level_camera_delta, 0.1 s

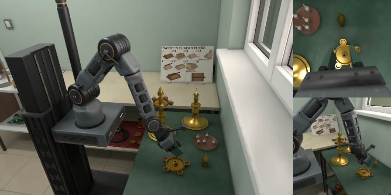R 99 659 722, 60 80 -2, 1 -3 -100, 40. Base. Camera 757, -3 47 88, 100 6 0

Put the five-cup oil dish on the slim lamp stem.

R494518498502510496500
